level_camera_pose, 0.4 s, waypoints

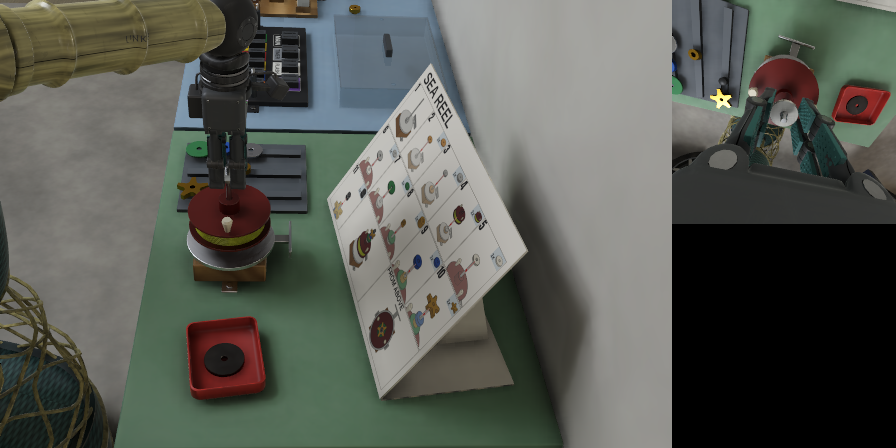R -116 701 894, -1 100 -1, 3 -1 -100, 32. Camera 881, 4 67 74, 100 -6 0
R471675473499600499503499400032

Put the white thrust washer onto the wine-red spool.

R471685474499600499503499400023
